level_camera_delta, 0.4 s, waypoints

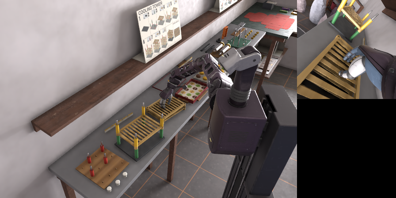R 121 1039 1283, 0 100 -1, -74 -1 -67, 35, tips 12 16 105, 20 62 105, 5 65 105, -8 36 48, -18 35 44. Base. Camera 1090, 0 61 79, 100 -1 0

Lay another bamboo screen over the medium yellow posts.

R500440500500500500486t503527492i499488497m499487496r500500500l500500500 B500500500
